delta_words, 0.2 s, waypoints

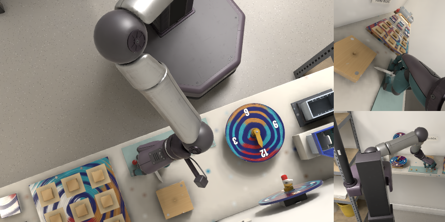R -32 1319 17, -6 100 -2, -92 -6 -39, 13, tips 17 28 106, 17 67 107, 6 43 74, -10 40 66, -22 39 60. Base. Camera 1320, 1 99 13, 100 -1 0

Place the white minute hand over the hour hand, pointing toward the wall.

R left 4 away 8 tipaway 0 open 1t500499500i500500500m500501500r500500500l501500499 B500500500
